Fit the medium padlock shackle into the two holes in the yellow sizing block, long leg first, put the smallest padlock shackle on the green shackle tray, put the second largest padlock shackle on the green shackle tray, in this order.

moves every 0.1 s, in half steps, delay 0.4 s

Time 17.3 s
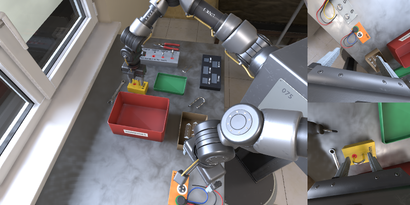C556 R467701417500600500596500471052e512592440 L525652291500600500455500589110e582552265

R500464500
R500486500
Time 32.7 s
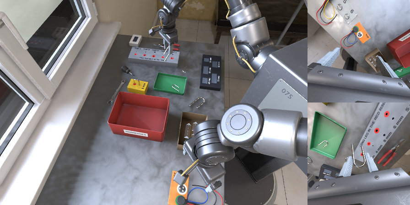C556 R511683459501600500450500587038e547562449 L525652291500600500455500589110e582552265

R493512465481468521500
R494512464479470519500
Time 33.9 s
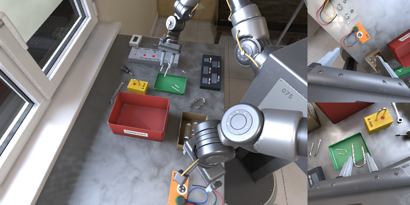C556 R506692437478583450408499540038e560578467 L525652291500600500455500589110e582552265

hold
hold
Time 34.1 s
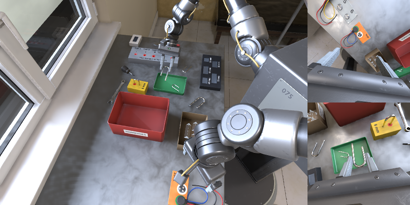C556 R506695432481578441405500530038e558584470 L525652291500600500455500589110e582552265

hold
hold
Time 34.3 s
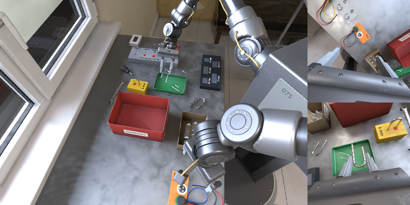C556 R506697430483575435403500525038e556589471 L525652291500600500455500589110e582552265

R500518497
R500536497
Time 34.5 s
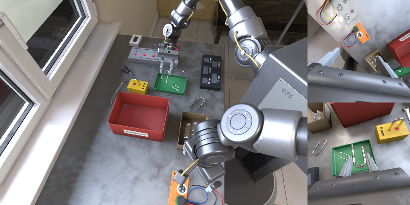C556 R506697430484574435403500524038e555590472 L525652291500600500455500589110e582552265

R500548497
R500544500500500500500
R502534499
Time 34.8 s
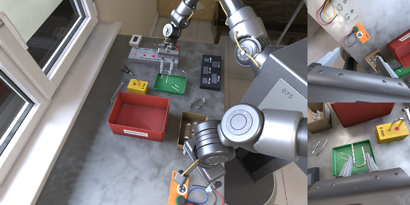C556 R506697430484574435403500524038e555590472 L525652291500600500455500589110e582552265

R502522499500500500513
R500510500
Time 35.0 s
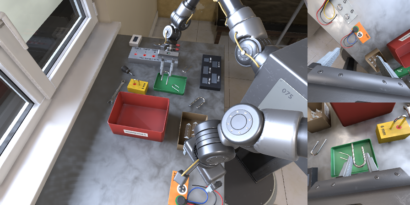C556 R507700429484574435403500524038e553592472 L525652291500600500455500589110e582552265

R500504500
hold
